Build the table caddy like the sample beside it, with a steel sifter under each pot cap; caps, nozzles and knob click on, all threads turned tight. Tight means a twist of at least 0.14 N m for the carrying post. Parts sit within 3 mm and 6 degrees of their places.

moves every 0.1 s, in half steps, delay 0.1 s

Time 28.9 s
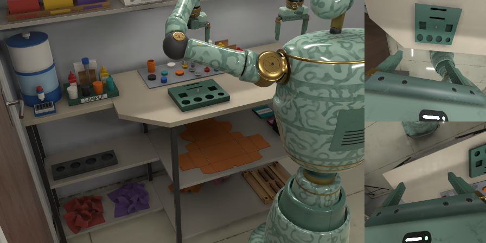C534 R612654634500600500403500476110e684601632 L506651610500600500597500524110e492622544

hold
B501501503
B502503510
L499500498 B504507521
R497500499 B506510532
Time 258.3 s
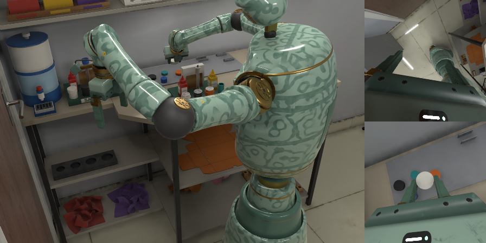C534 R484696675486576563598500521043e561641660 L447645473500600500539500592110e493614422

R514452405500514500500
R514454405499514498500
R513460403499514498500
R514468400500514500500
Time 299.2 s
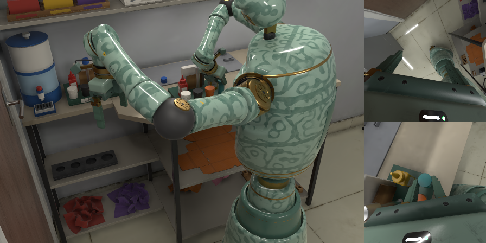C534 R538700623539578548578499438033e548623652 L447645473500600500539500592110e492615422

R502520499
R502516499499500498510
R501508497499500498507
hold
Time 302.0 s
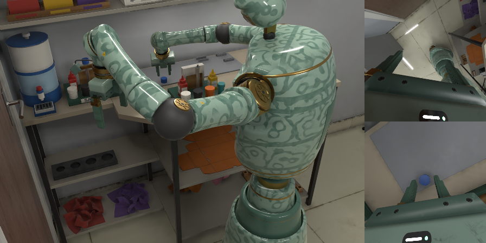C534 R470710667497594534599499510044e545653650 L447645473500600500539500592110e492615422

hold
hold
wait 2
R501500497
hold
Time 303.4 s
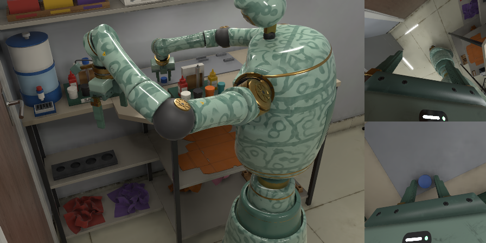C534 R470718666497594534599500511044e544656648 L447645473500600500539500592110e492615422

hold
hold
R501498502500500500460
R501498502500500500460
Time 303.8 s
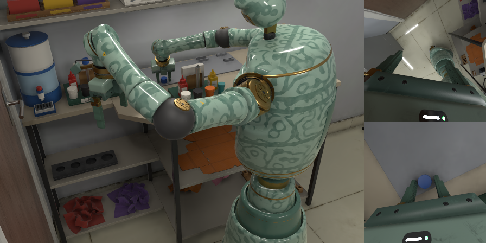C534 R470718666497594534599500511043e544657648 L447645473500600500539500592110e492615422

R500498500500500500469
hold
R502496499
R503480498
R507460493
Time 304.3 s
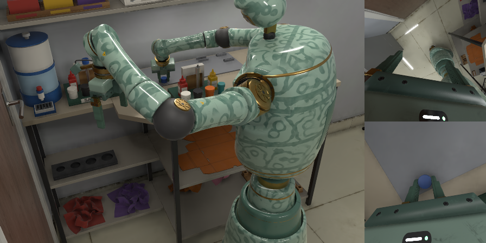C534 R470718666497594534599500511030e544657648 L447645473500600500539500592110e492615422

R524438478
R540424462
R549418454500500500500
R551418450e534448528
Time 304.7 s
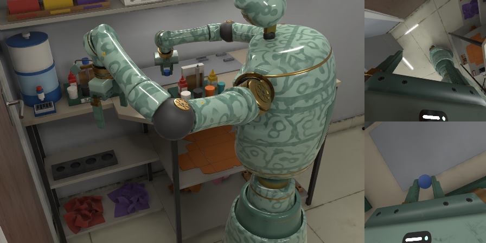C534 R476704661496594534599501511030e549652653 L447645473500600500539500592110e492615422

R555420448
R556420447
R560426442
R565434437
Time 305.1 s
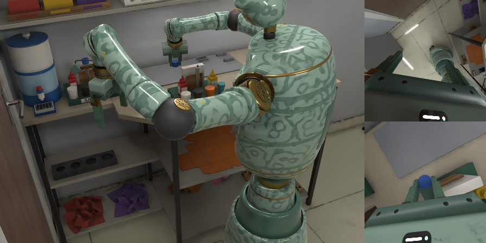C534 R487687650495594534599501511030e556641659 L447645473500600500539500592110e492615422

R570446434
R572456430
R575468428499500498500
R572478430
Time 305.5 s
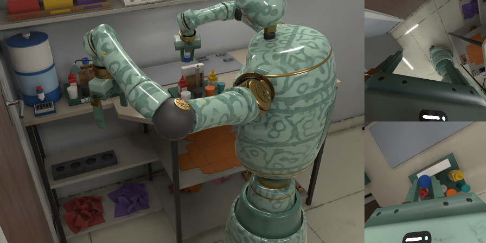C534 R502677636495594535599501511030e562630661 L447645473500600500539500592110e492615422

R556496447
R536508464
R519510481
hold
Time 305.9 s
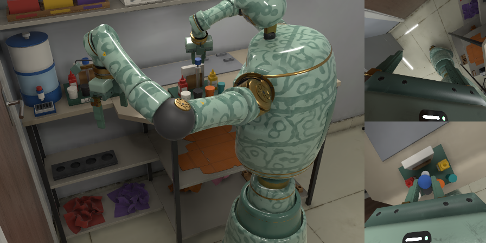C534 R512676626496594534599500511030e564625661 L447645473500600500539500592110e492615422

hold
hold
R500500507
R499502517
R498504520
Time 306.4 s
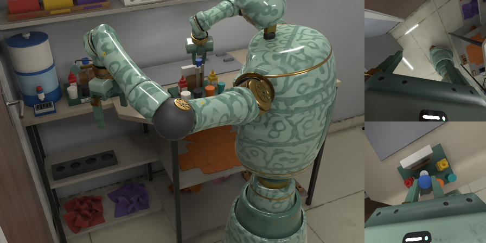C534 R512677627496594534599500511030e564625661 L447645473500600500539500592110e492615422

R499504514
R500504507
R500506504
R501508502
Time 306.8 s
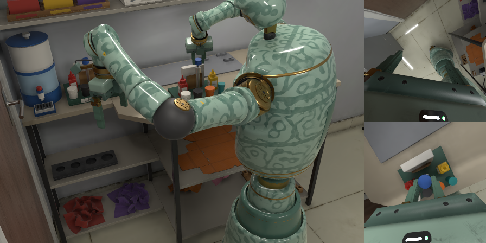C534 R512678630496594534599500511030e566627662 L447645473500600500539500592110e492615422

R500508500
R500504500
R501504502
R500504500
R499504498
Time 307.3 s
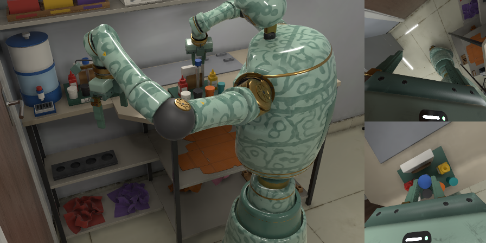C534 R512679630496594534599500511030e566628662 L447645473500600500539500592110e492615422

R502504499
hold
R502506499
R502508499
R500510500
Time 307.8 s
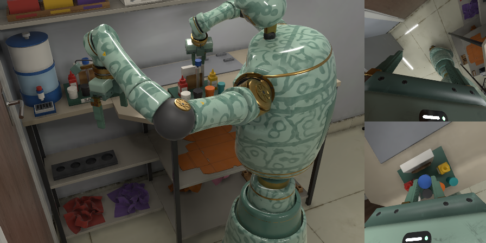C534 R512679630496594535599500511030e566628662 L447645473500600500539500592110e492615422

R500512500
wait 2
R502504499
R502496499
R500490500
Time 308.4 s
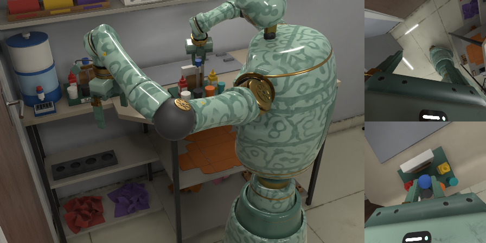C534 R512679630496594535599500511030e566628662 L447645473500600500539500592110e492615422

R502484499
R502486492
R502492487
R501496483
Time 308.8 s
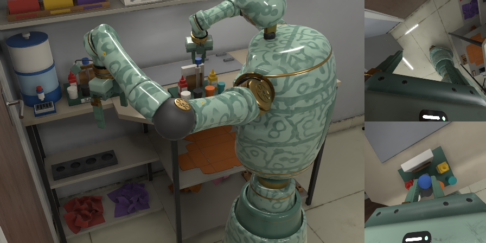C534 R512677629496594534599500511030e566626662 L447645473500600500539500592110e492615422

R503498482
hold
hold
R500500500
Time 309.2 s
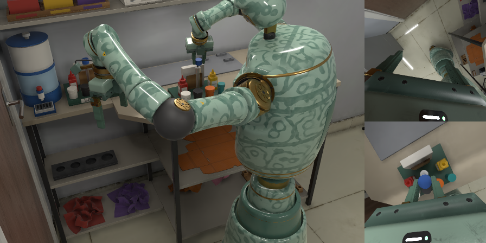C534 R512676626496594534599500511030e564625661 L447645473500600500539500592110e492615422

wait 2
R500500507
R498502515
R500504519
R501504516
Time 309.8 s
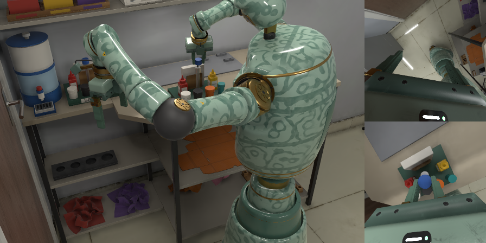C534 R512677628496594534599500511030e565625661 L447645473500600500539500592110e492615422

R499504510
R498506504
R500508500
R502510499
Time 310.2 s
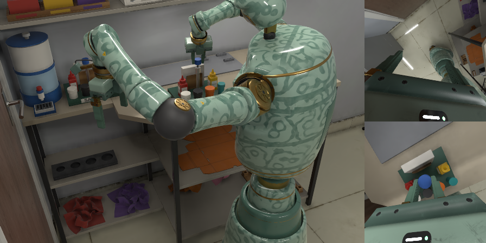C534 R512678630496594534599500511030e566627662 L447645473500600500539500592110e492615422

R503506501
R501502502
R500500500
R499500498
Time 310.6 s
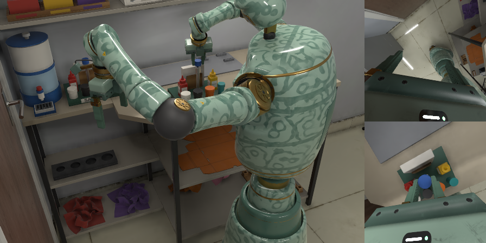C534 R512679630496594534599500511030e566628662 L447645473500600500539500592110e492615422

R501500497
R503500498
hold
R501502502
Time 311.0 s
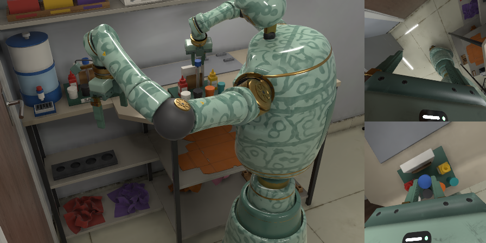C534 R512679630496594534599500511030e566628662 L447645473500600500539500592110e492615422

R500504500
R500506500
hold
hold
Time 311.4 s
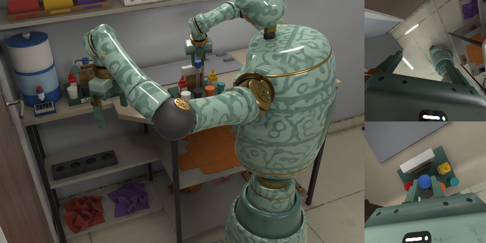C534 R511680630496594534599500511030e566628662 L447645473500600500539500592110e492615422

hold
R502506499
R503512501
R501518502
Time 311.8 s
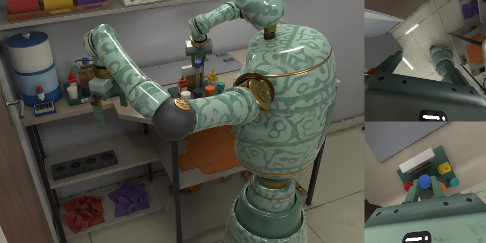C534 R512681630496594534599500511030e566629662 L447645473500600500539500592110e492615422

R502520503
R502524503
R502526503e501522502
Re502526503
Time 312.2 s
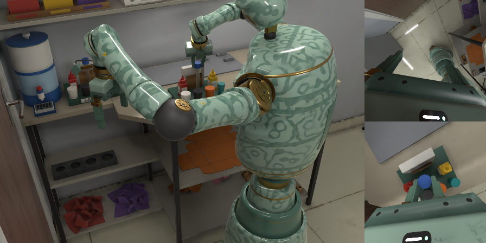C534 R511682630495593535599501511030e566630662 L447645473500600500539500592110e492615422

hold
hold
hold
R502518503
R501510502
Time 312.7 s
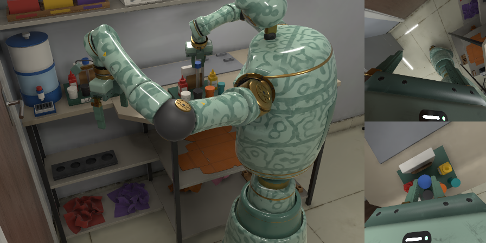C534 R512682630495593536599501511030e566631662 L447645473500600500539500592110e492615422

R503502501
R503496501
R502494499
R502492499
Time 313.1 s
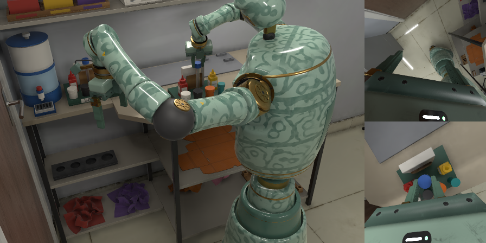C534 R512682630496594534599501511030e566631662 L447645473500600500539500592110e492615422

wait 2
R502496499
R502498499502500499510
R502500499502500499508
hold
